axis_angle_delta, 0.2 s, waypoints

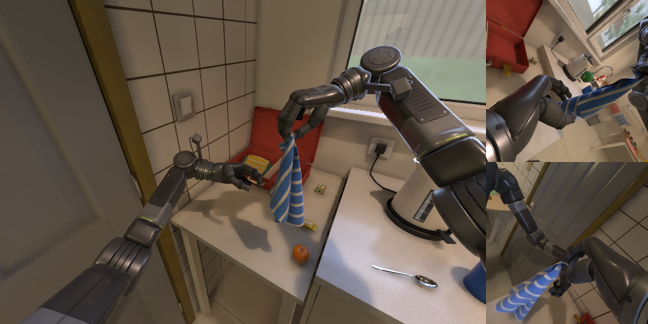R 518 20 1248, -16 39 -91, -33 85 42, 0, tips 16 44 122, 24 56 125, 5 53 124, -10 43 56, -22 42 51. L 541 108 1080, -56 -82 -11, -83 55 12, 32, tips 15 -24 124, 23 -70 125, 7 -70 125, -10 -40 66, -21 -39 60. Base. Head 14 30. Camera 92 23 1437, 83 21 -52, 24 -97 0

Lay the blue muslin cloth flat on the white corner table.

right position: 0.0 0.0 0.0; thumb: 0.1 0.9 -0.4; index: -0.1 -0.6 -0.2; middle: 0.0 -0.4 -0.2; ring: 0.0 0.0 0.0; little: 0.1 -0.1 0.1
left position: 0.2 -2.0 0.9; rotation: -0.34 0.64 -0.69 5.8; gripper: 3.2; thumb: 0.0 0.0 0.0; index: 0.0 0.0 0.0; middle: 0.0 0.0 0.0; ring: 0.0 0.0 0.1; little: 0.1 0.0 0.0
base: 0.0 0.0 0.0
